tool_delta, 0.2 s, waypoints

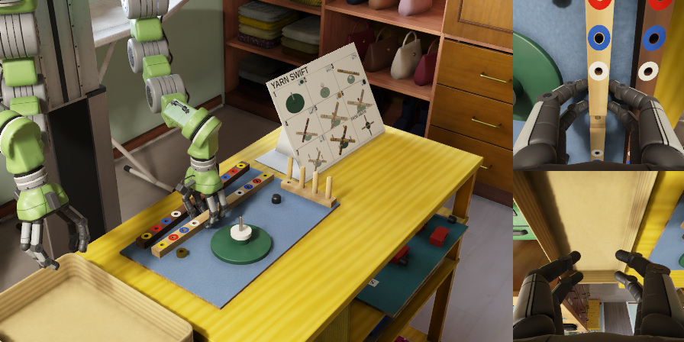R -377 819 1011, 27 94 -21, 61 0 79, 50, tips 18 -33 146, 18 33 147, -18 33 147, -18 -33 147. L -122 963 1336, 0 100 0, -78 0 63, 25, tips 19 20 147, 18 -21 147, -18 -21 147, -18 20 147. Base. Camera 987, 0 53 85, 100 -1 0

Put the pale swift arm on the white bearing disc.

R500500500500500500499t500500500i500500500m500500500r500500500 L500500500500500500484t500489495i500517493m500517493r500484494 B500500500
